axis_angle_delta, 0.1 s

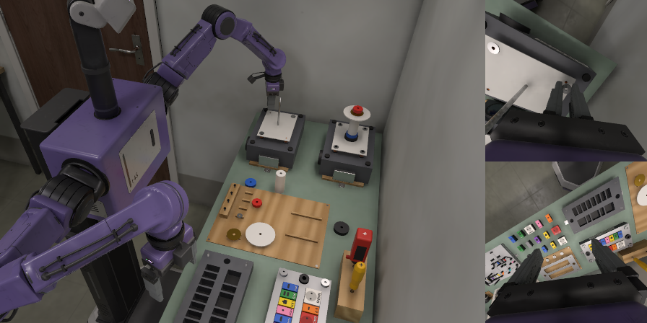R 369 -330 374, 0 0 -100, 29 96 0, 94. L 345 666 149, 0 0 -100, -30 95 0, 18. Base. Camera 628 -732 1092, -21 72 -66, 96 29 1

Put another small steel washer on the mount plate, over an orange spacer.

right position: 0.0 0.0 0.0
left position: 0.0 0.0 -1.7; gripper: 0.0
base: 0.0 0.0 0.0
